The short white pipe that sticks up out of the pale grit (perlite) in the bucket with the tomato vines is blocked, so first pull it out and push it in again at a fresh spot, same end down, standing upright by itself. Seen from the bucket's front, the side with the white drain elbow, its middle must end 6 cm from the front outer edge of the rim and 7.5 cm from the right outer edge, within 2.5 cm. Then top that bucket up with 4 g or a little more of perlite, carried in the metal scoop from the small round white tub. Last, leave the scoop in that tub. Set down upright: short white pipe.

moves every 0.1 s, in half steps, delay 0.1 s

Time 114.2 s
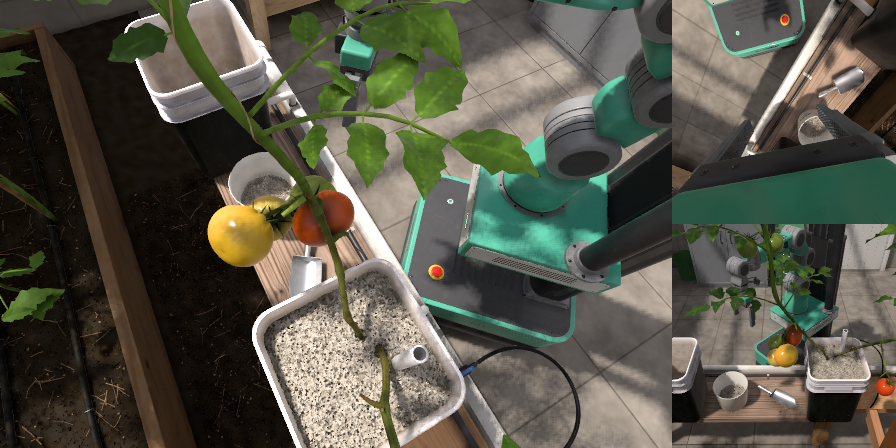C565 R512635379500600500470500405110e604568362

hold
hold
hold
hold
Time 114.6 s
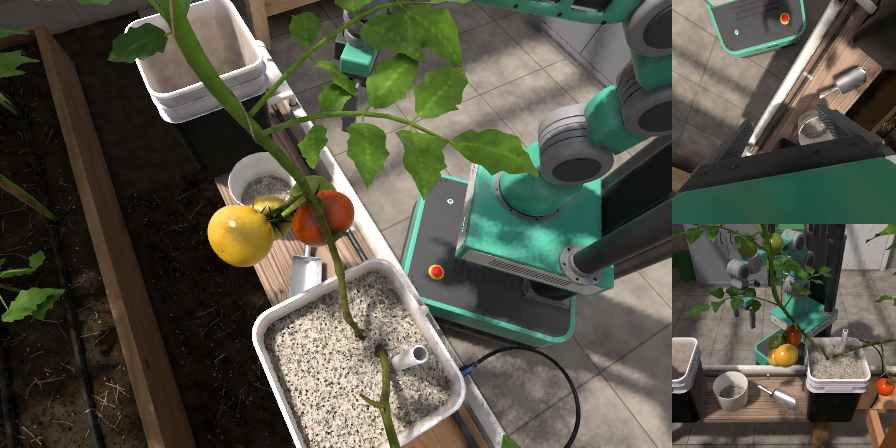C565 R512637379500600500470500405110e604569362

hold
R500500491496504500460
R504500479491510500460
R508502462484520501460
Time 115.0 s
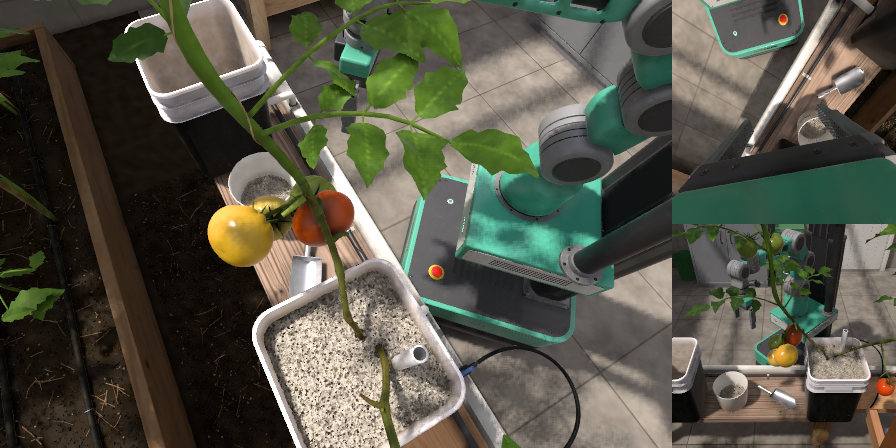C565 R512637378500600498467498406110e603568363

R511504443477528502500
R515506427468536501500
R517506414462542500460
R518504408460546500460
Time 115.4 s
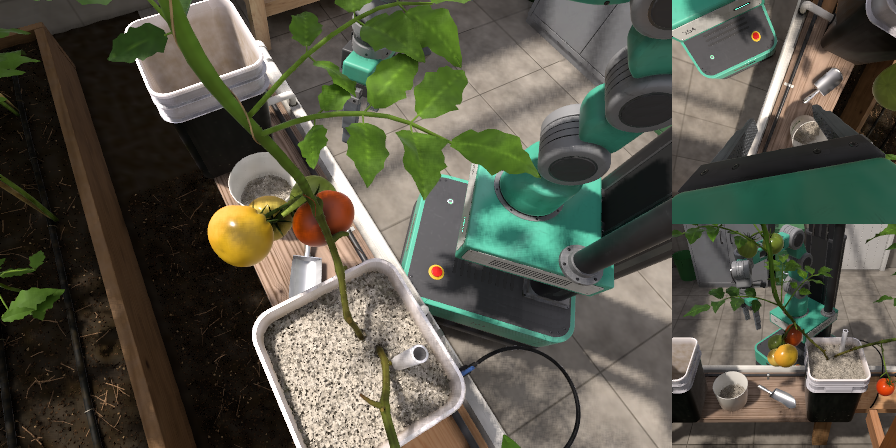C565 R515637364496598480446481418086e604563364

R516502407458546499466
R517498405458546499500
R515496404458546499500
R518490399457546496500
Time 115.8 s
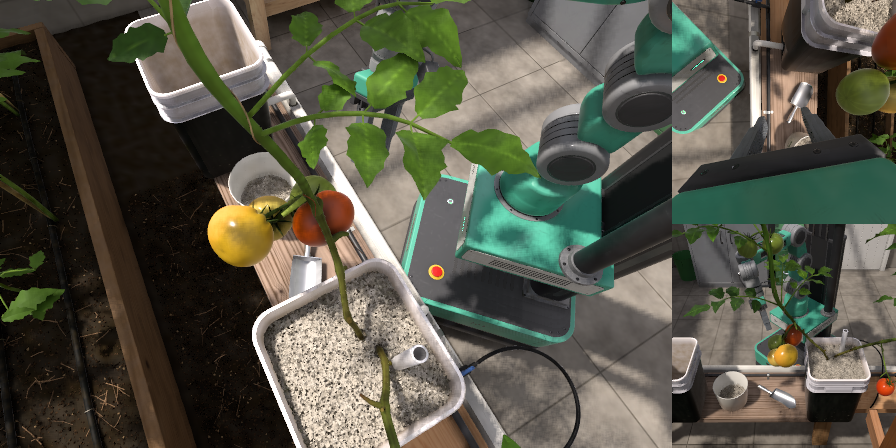C565 R518637346486590458424463447052e610562362

R517484396454544492500
R517478392454540490500
R519472388453538487500
R519466388452536484500
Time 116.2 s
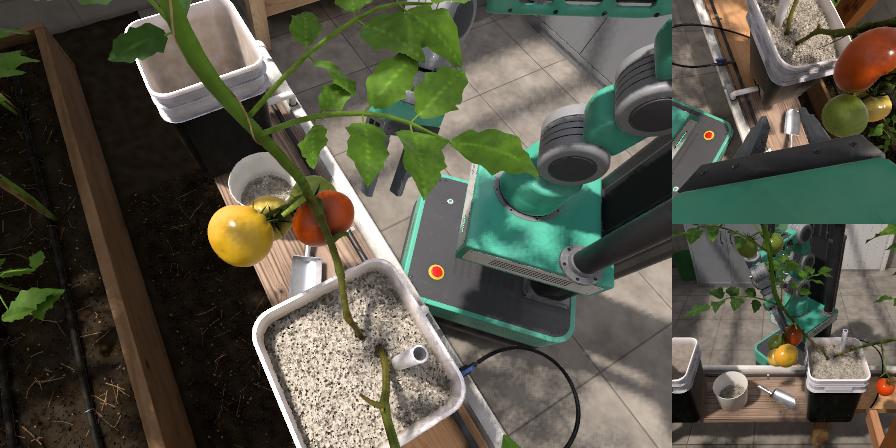C565 R522633324477575438411458483052e619562359

R520462387450532483500
R518458386449530481500
R519454388449528481500
R519452388449528481500
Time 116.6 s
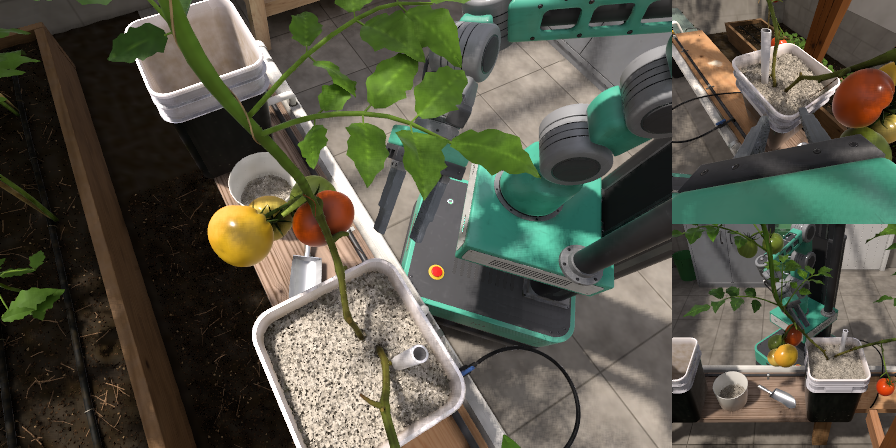C565 R526625301470555422406471516052e626562358

R519452388449528481500
R516456394452526480500
R516460407457524483500
R512470432468518488500
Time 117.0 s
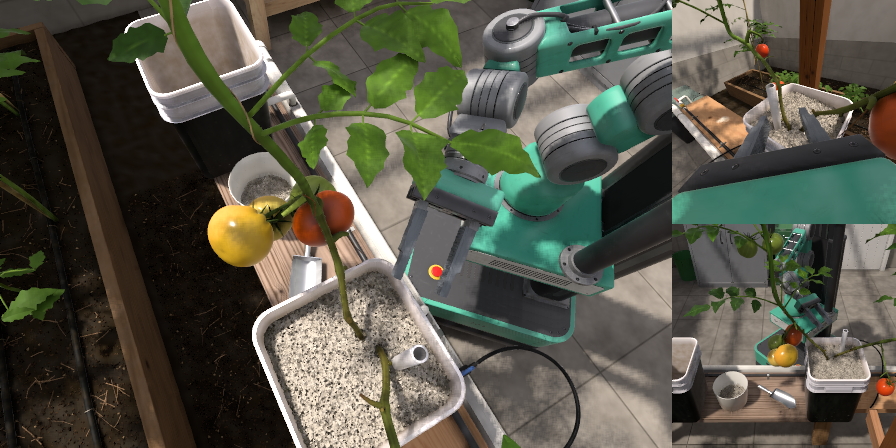C565 R529616280461534414408492538052e633564361

R509478455477512493500
R503490477
hold
hold
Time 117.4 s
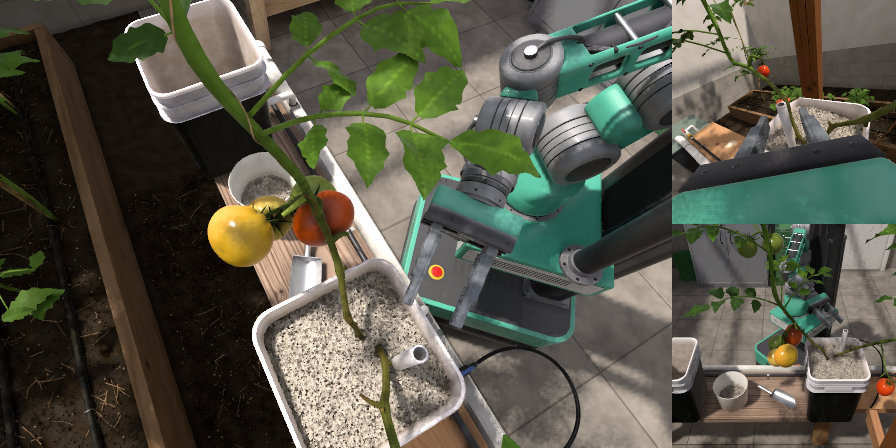C565 R530613274458527413410500544052e635564364

hold
R495504488
R489510474
R483518460
R480522451
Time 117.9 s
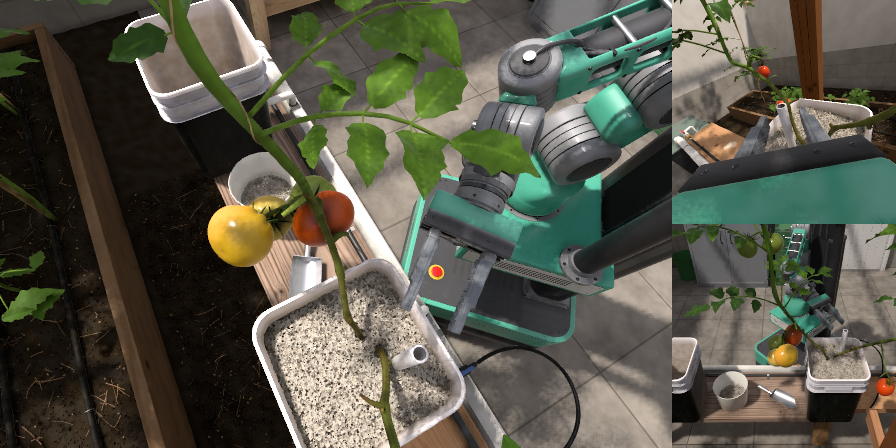C565 R529615271458527413410500543052e631563364

R477524448
R477524448
R481520454498500499500
R486514466
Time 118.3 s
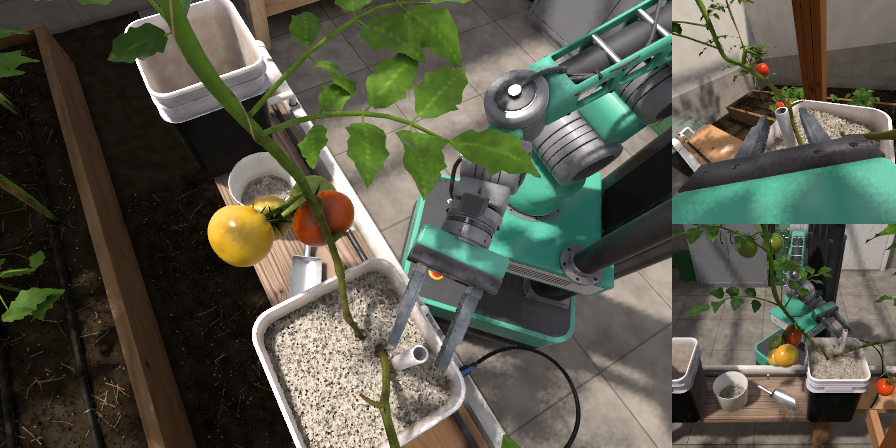C565 R525619260458527413410500543052e620562362

R492508480
hold
hold
R499500502500500500460
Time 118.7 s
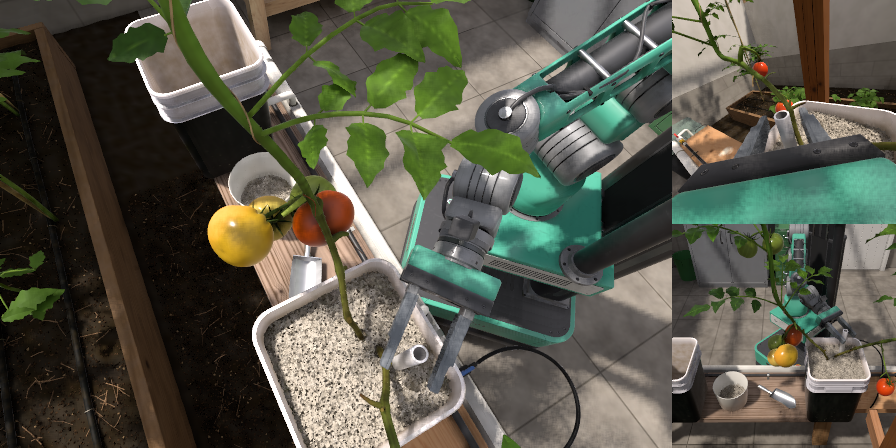C565 R523621257458527413410500543052e618562361

R500500500500500500460
R500500500500500500460
hold
R500500500500500500460
R500500500500500500466
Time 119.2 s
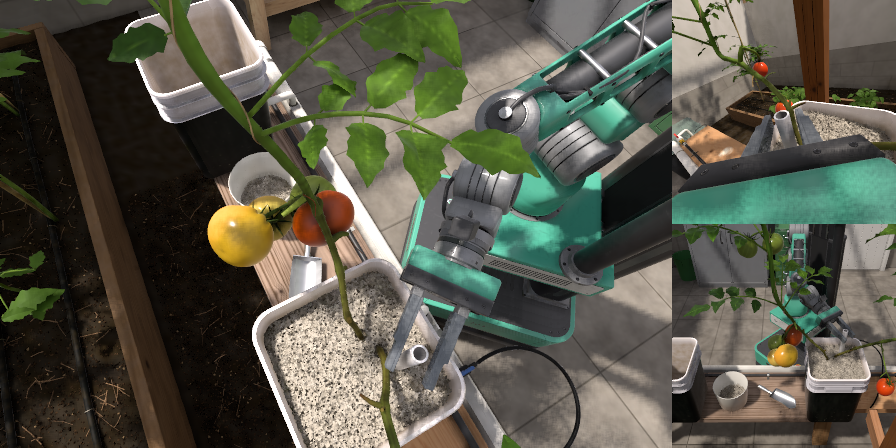C565 R523621257458527413410500543030e618562361

hold
hold
R500498500
R500488500
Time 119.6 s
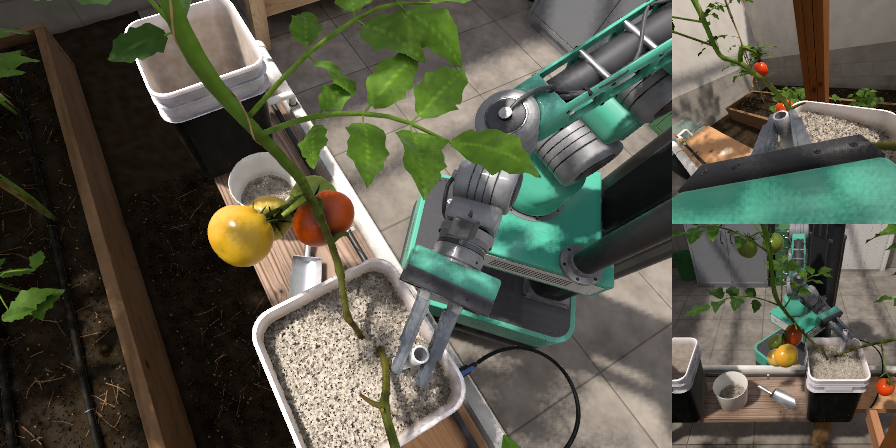C565 R523621257458527413410500543021e618562361

R502474501
R502456501
R500448500
R497450501
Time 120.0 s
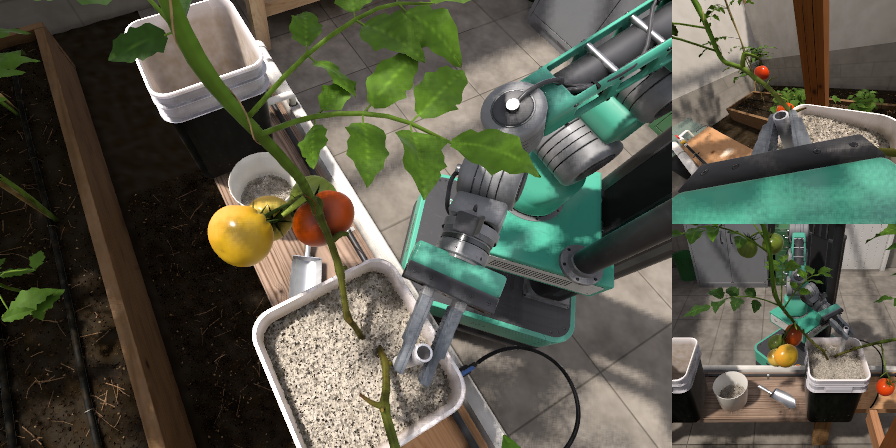C565 R523615257458527413410500543021e621562363

R499462502
R500480500
hold
hold
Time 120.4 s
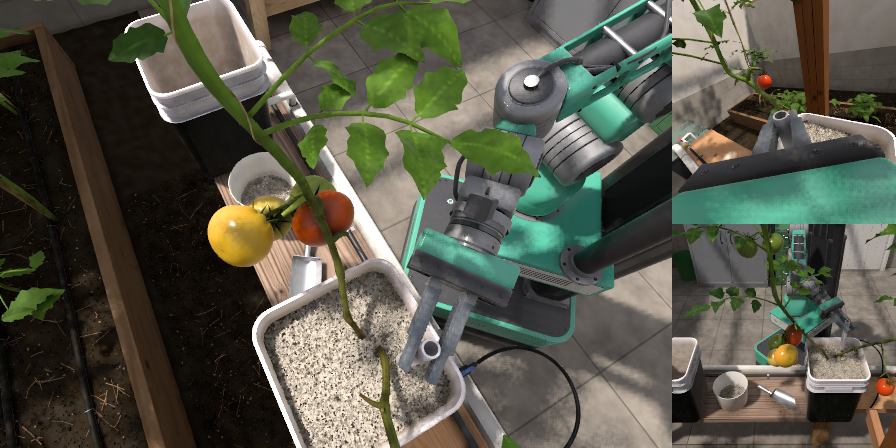C565 R523608257458527413410500543021e623562363

hold
R495500513500504500500
R489500530500510500500
R478500552502516501500
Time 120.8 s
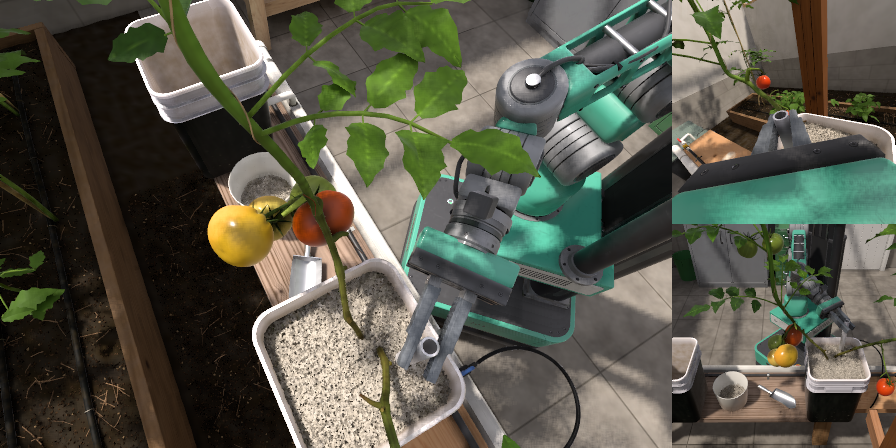C565 R522608260456526414411500546021e624562364

R469502565503522499500
R460504569503524499500
R459510562500522500500
R470520541500516500500
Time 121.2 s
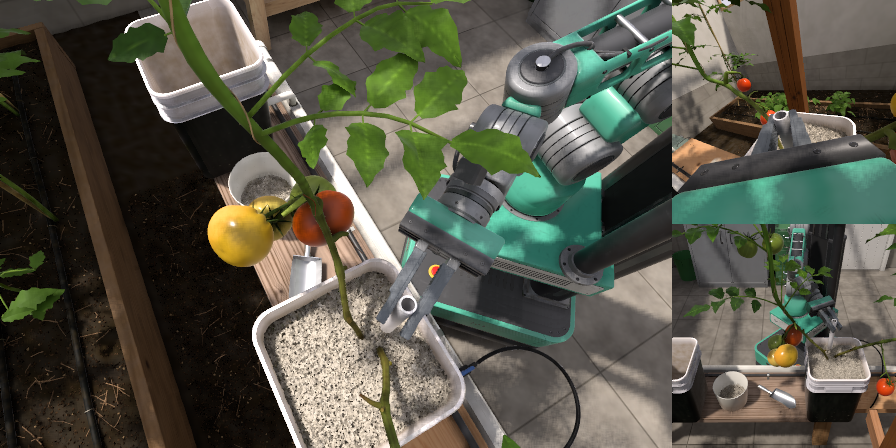C565 R515609272444527422419500558021e630563365

R485528521500510500500
R494532508
R497534501
R500536500
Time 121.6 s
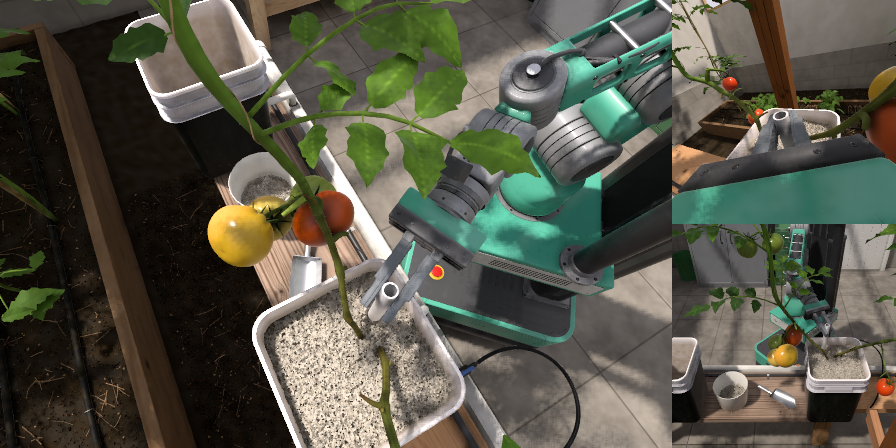C565 R513616275440527424421500562021e629563365

R500534500
R500532500
R500528500500500500524
R502518501
